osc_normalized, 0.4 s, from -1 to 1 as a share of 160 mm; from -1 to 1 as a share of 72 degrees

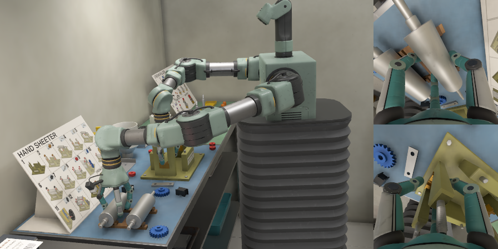R 493 50 81, 0 4 -100, -17 -99 -4, 41, tips 0 -36 147, 22 12 146, -21 13 146. L 610 377 37, 0 0 -100, 99 -15 0, 56, tips 0 38 152, 28 -20 149, -29 -20 149. Base. Camera 244 1603 669, 9 -96 -28, -99 -8 -7

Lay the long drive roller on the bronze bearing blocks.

[0.001, -0.012, 0.177, 0.000, 0.000, 0.000, 0.43, 0.000, 0.000, 0.000, 0.000, 0.000, 0.000, 0.000, 0.000, 0.000, 0.005, -0.003, 0.164, 0.000, 0.000, 0.000, 0.42, 0.000, 0.000, 0.000, 0.030, -0.004, 0.002, -0.030, -0.004, 0.002, 0.000, 0.000, 0.000]
